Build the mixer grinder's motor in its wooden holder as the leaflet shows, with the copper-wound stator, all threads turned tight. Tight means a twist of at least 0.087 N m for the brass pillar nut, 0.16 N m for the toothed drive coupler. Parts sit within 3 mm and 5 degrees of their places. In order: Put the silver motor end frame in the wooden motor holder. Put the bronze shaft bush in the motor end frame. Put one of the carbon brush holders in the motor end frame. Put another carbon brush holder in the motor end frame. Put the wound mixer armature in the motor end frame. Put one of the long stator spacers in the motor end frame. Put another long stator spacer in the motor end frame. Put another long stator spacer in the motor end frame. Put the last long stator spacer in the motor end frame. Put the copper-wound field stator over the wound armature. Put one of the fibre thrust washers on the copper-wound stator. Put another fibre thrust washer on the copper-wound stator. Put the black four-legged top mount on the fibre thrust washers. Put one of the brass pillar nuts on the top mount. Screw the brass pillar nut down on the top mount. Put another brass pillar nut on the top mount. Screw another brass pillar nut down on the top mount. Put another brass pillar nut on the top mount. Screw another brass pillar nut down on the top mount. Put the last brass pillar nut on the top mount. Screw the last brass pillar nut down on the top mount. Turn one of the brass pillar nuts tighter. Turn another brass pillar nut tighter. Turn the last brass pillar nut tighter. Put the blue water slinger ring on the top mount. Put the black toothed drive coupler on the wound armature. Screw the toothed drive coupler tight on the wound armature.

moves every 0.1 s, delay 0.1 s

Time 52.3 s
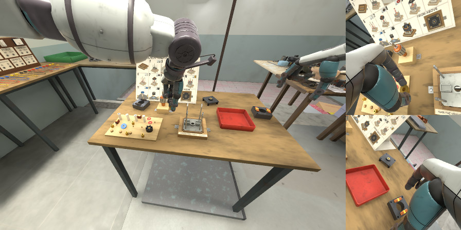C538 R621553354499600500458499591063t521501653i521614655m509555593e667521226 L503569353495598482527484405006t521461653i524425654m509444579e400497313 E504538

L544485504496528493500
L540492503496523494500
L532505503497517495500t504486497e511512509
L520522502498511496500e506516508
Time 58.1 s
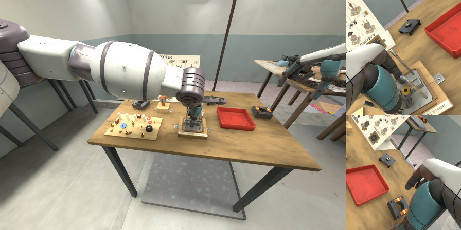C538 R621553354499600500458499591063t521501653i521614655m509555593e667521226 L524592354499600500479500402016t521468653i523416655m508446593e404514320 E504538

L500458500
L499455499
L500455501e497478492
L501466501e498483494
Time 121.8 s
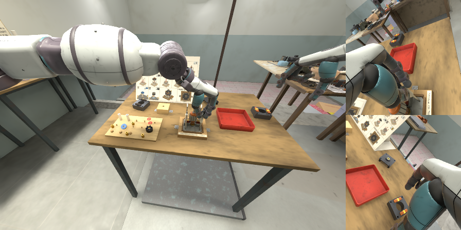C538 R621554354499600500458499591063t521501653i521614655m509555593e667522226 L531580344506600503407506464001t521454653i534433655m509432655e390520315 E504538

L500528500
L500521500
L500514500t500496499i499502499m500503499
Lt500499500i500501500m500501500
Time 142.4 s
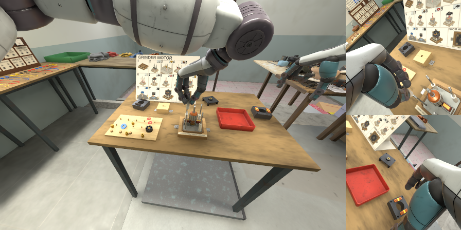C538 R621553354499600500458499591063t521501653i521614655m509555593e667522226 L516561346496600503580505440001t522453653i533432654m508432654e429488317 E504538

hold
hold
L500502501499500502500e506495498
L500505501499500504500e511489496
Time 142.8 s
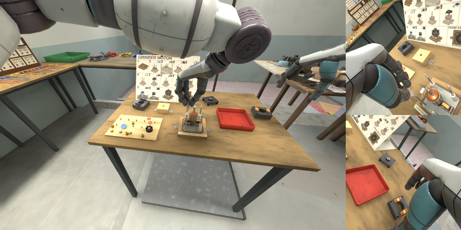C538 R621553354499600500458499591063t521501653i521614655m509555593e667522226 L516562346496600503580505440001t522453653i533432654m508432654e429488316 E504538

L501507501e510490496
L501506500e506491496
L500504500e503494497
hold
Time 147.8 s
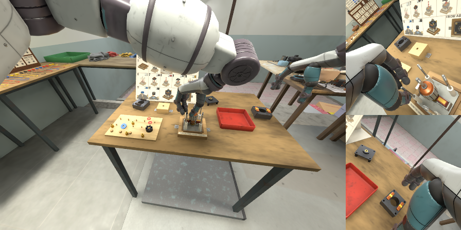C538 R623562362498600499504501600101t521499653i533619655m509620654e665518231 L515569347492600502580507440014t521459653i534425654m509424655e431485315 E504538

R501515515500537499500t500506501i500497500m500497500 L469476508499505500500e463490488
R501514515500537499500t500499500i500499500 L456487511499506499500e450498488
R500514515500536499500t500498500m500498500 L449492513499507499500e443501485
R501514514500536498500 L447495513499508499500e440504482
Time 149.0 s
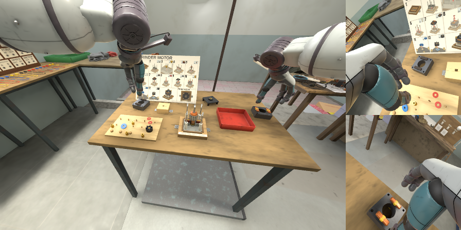C538 R626583380498600501600502495098t521499653i533617655m509617655e639508277 L457555361498600500553501415014t521459653i534425654m509424655e364502289 E504538

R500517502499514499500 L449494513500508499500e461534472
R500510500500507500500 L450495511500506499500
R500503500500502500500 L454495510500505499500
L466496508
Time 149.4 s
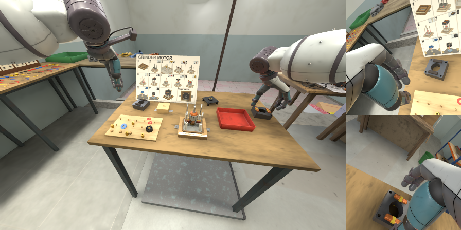C538 R626589381498600501597502477098t521499653i533617655m509617655e636511281 L436553367499600500544500410014t521459653i534425654m509424655e350513277 E504538

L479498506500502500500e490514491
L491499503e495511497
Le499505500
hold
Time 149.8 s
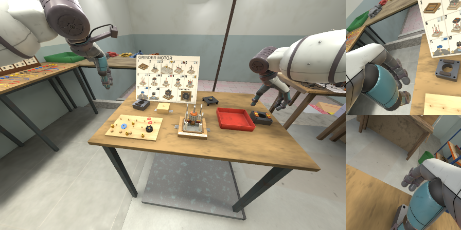C538 R626589381499600500597502477098t521499653i533617655m509617655e636510281 L428552369500600499541500409014t521459653i534425654m509424655e347517275 E504538

hold
R500494499500495500500
R499488498500488500500
R497486495500478500500 L500500500
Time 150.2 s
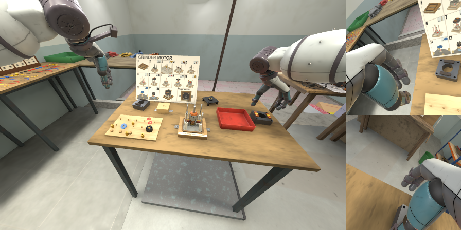C538 R626587380499600500598501482098t521499653i533617655m509617655e638509279 L428552369499600500541500409014t521459653i534425654m509424655e347517275 E504538

R494488492500470500500
R494493489501465500500e527500464
R493497489501463500500e529506461
R493500488500462500500e528510461
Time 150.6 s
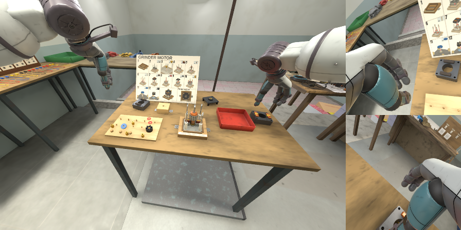C538 R624583377499600500597501526098t521499653i533617655m509617655e648508266 L428552369500600500541500409014t521459653i534425654m509424655e347517275 E504538

R493501489500462500500e526511461
R493501489500463501500e525513460
R493502488500463501500e523517462
R494505489501463501500
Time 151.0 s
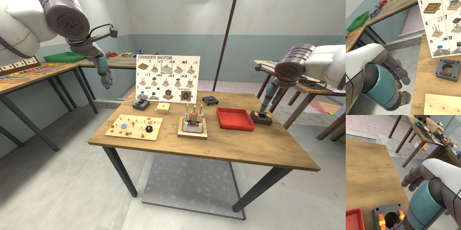C538 R620583372500600499569501573098t521499653i533617655m509617655e657513250 L428552369500600500541500409014t521459653i534425654m509424655e347517275 E504538

R495510490501465502500
R497512494500473502500
R498513497500481501500
R499509499500490501500
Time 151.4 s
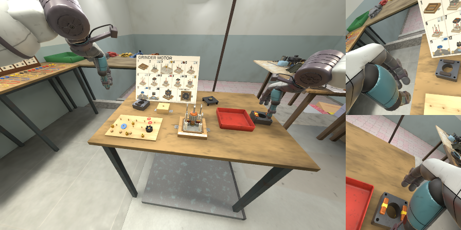C538 R618587369500600499530500595098t521499653i533617655m509617655e662519241 L428552369499600500541500409014t521459653i534425654m509424655e347517275 E504538

hold
hold
R500506500501500501500
R499513500501499501500
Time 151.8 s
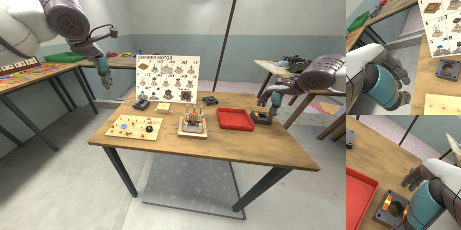C538 R618589369499600500525500597098t521499653i533617655m509617655e663520240 L428552369499600500541500409014t521459653i534425654m509424655e347517275 E504538

R499521500
R500525500
R500522500
R500514500
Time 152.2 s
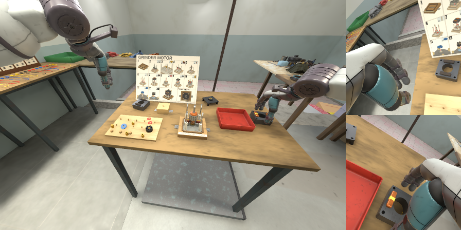C538 R618598369499600500524500597098t521499653i533617655m509617655e663522241 L428552369499600500541500409014t521459653i534425654m509424655e347517275 E504538

R499506500
hold
R500500500
Rt500502500i500499500m500498500
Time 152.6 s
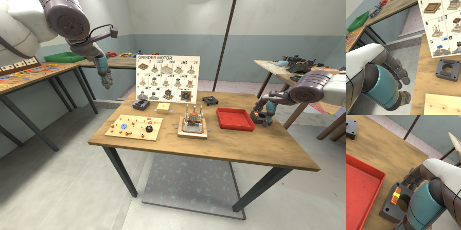C538 R618600369499600500524500597097t521499653i533617655m509617655e663522242 L428552369499600500541500409014t521459653i534425654m509424655e347517275 E504538

Rt500505500i500496500m500495500
hold
Rt500505500i500496500m500495500
Rt500505500i500496500m500495500
Rt500505500i500496500m500495500
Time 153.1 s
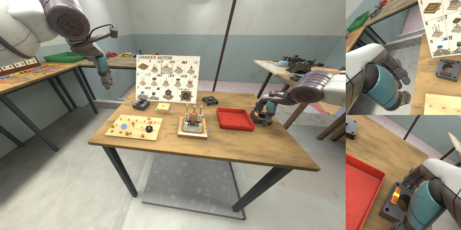C538 R618600369499600500524500597086t521505653i533612655m509611655e663522242 L428552369499600500541500409014t521459653i534425654m509424655e347517275 E504538

Rt500505500i500496500m500495500
Rt500504500i500496500m500495500
Rt500504500i500495500m500499500
Rt500499500
Rt500503500i500499500m500498500
Rt501512500i500496500m500493499
Rt501521499i500492500m500490499
Rt501522499i499490500m500489499
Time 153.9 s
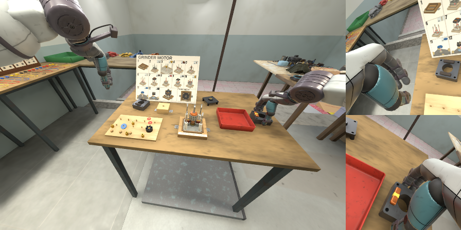C538 R618600369499600500524500597075t521511653i533606655m509606654e663522242 L428552369499600500541500409014t521459653i534425654m509424655e347517275 E504538

Rt501522498i499489500m500488498
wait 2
R500493500500499500500e501502498
R499483500500497500500
R492467499500493500500
R481455497501489500500
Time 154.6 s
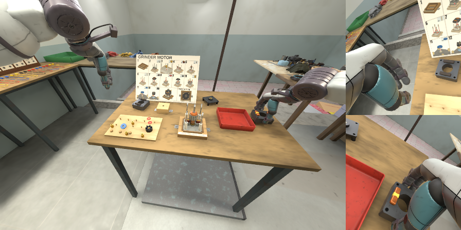C538 R617594368498600500519501598075t521511653i533606655m509606654e663521240 L428552369499600499541500409014t521459653i534425654m509424655e347517275 E504538

R467454494501484500500
R456464493500480500500e497492504
R449474492500476500500e496494508
R447480492500474500500
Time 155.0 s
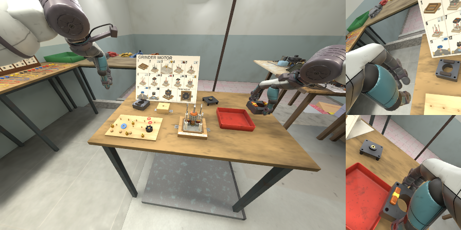C538 R600579366499600501491499600075t521511653i533606655m509606654e662518241 L428552369499600500541500409014t521459653i534425654m509424655e347517275 E504538

R447480492500472501500
R446479491500470501500
R446479491500469501500
R446480491500469501500e488494524
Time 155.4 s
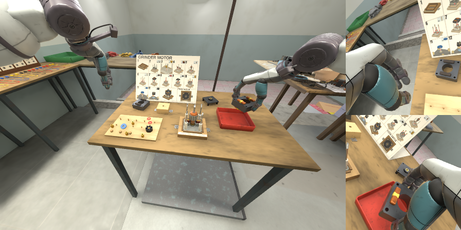C538 R578572362499600501451499587075t522511653i533606655m509606654e658513248 L428552369499600500541500409014t521459653i534425654m509424655e347517275 E504538

R446480492499469501500e486495528
R446481492499469501500e483495532
R446480492500470501500e480494534
R446480491500471501500e478495535
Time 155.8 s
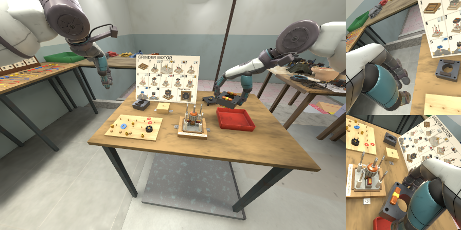C538 R555564359499600501418499557075t522511653i533606655m509606654e651511260 L428552369499600499541500409014t521459653i534425654m509424655e347517275 E504538

R446480491500474501500
R446480492500476501500
R449484492499480500500
R455490493499484500500
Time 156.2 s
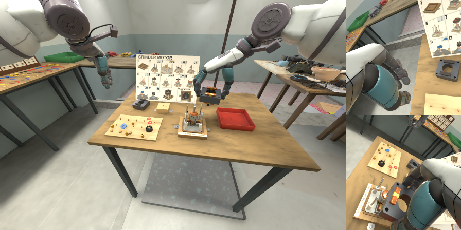C538 R533557355499600501403499525075t522511653i533606655m509606654e641507274 L428552369499600499541500409014t521459653i534425654m509424655e347517275 E504538

R468507495500489501500
R483521497500493501500
R494525498
R499519500e501512504
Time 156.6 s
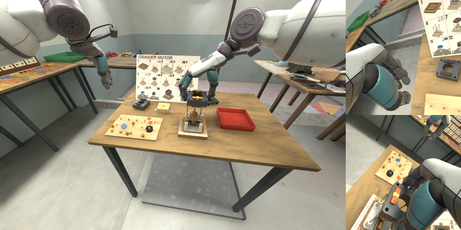C538 R524564353499600500401499513075t522511653i533606655m509606654e636509281 L428552369499600499541500409014t521459653i534425654m509424655e347517275 E504538

R500509500500500500500
hold
hold
hold
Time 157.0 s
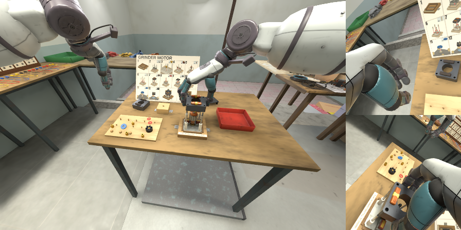C538 R524567354499600500401499513075t522511653i533606655m509606654e636512282 L428552369499600500541500409014t521459653i534425654m509424655e347517275 E504538

R500500499499500500500
R500503498
R499505498499500500500
R499504499
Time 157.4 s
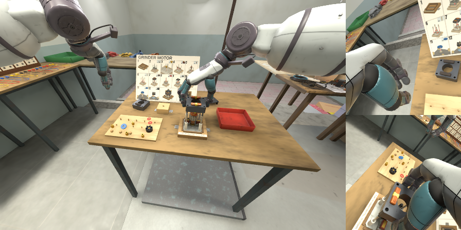C538 R524569353499600499401499513075t522511653i533606655m509606654e636512282 L428552369499600499541500409014t521459653i534425654m509424655e347517275 E504538

hold
R500499499
hold
hold
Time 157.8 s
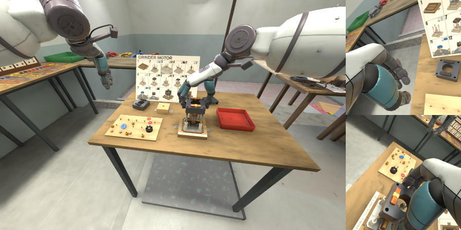C538 R524570353499600499401499513075t521511653i533606655m509606654e636513282 L428552369499600500541500409014t521459653i534425654m509424655e347517275 E504538

hold
R500502500
R500508500
R500516499
R500521499
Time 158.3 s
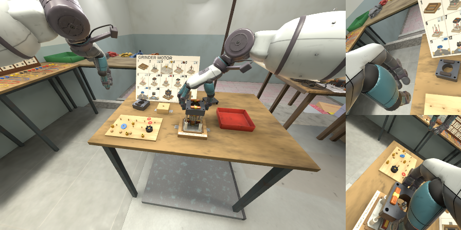C538 R524574353499600499401499513075t521511653i533606655m509606654e636514282 L428552369499600500541500409014t521459653i534425654m509424655e347517275 E504538

R500523500
R500520500
R500519499
R500512500
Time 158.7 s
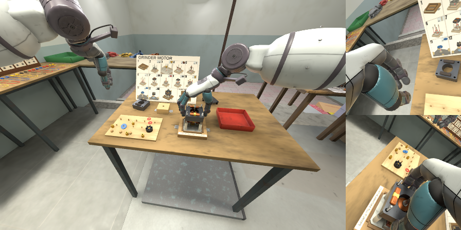C538 R524584353499600498401499513075t521511653i533606655m509606654e636518283 L428552369499600500541500409014t521459653i534425654m509424655e347517275 E504538

R500502500
hold
hold
hold
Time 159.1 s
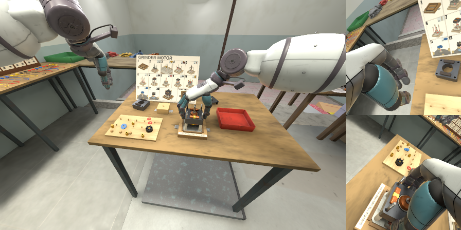C538 R524585353499600499401499513075t521511653i533606655m509606654e636518284 L428552369499600500541500409014t521459653i534425654m509424655e347517275 E504538

hold
Lt500501500
Lt500506502i500492503m499504497
Lt499522503i498474504m498517482
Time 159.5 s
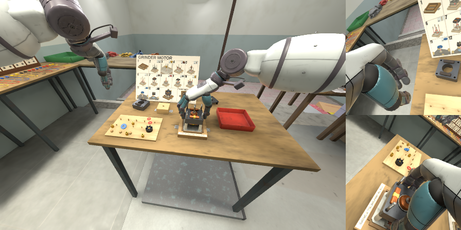C538 R524585353499600499401499513075t521511653i533606655m509606654e636518283 L428552369499600500541500409016t521460653i534423655m509425654e347517275 E504538

Lt500537502i493459502m498524459
Lt500546497i489457496m500517448
Lt501535496i491470494m501505459
Li494486495m501498479
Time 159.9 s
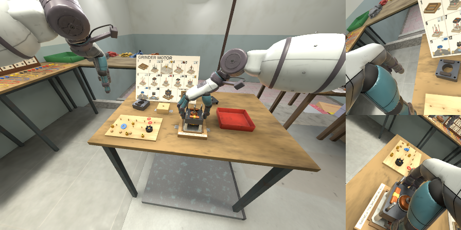C538 R524585353499600499401499513075t521511653i533606655m509606654e636518283 L428552369499600500541500409073t521506654i524378655m508447601e347517275 E504538

Lt500508498m500498492
hold
hold
hold
hold
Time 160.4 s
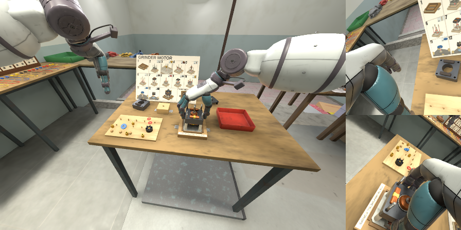C538 R524585353499600499401499513075t521511653i533606655m509606654e636518283 L428552369499600500541500409083t521514652i522376654m508445593e347517275 E504538

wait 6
R499500499t501511500i500495500m500494500 L503502499500499500500t500492501i499504500
R499499499t501500500i500499500m500499500 L507506499500498500500t500488501i499507500
R500492500t500499500i500501500m500501500 L513512500500495500500t500486501i500509500
R500483500 L519517501500492500500t500488501i500507499
R501468500t499500500i500501500m500501500 L525522501500488500500t500489500i500507499
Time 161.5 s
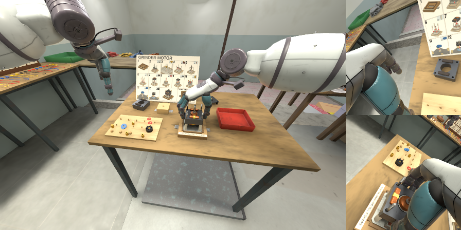C538 R524583353499600499401499513078t521509653i533607655m509607655e636517283 L432556369500600499546500411065t522501653i521385655m508445593e350517280 E504538

R501457500i500502500m500501500 L528525500500484501500t500489500i500508500
R505452500500502500500t500495500i500505500m500505500e501484493 L530527500500480501500t500490496i500510496
R511456500500504500500i500505500 L530527501500478501500t501489490i501510491
R526469500500507500500i500503500 L531528501500478500500t502489484i502510485e538495535
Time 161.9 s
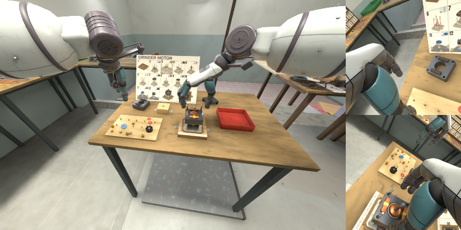C538 R525565353499600499401499515083t521507653i533610655m509610655e637510280 L443567369500600500567500426046t522487652i521397653m508445593e363518294 E504538

R541483500499510500500 L531527500500477500500t502492485i503509484e541486532
R552493500499513500500 L531526500500477501500t501494489i502509489e546478530
R555495500500515500500 L532526500500478501500t501493495i502509495e547476527
R556497499500517500500 L529528501500480501500t500495498i500503499e544483524
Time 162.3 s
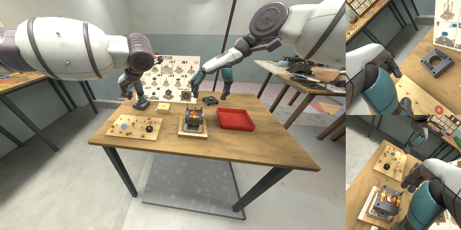C538 R543558353499600499405499530087t521504653i533612655m509612655e647510266 L456578369500600500587500452028t524476635i525409635m508445593e381510307 E504538

R555496500500518500500 L524529501500482500500i500504500e541489521
R555496500500520499500 L517529501499486500500t500500499i500502500e533493516
R555496500500520499500 L510526500499490500500t500500499e522502512
R555496500500520499500 L504519499500495500500t500496500e511505507
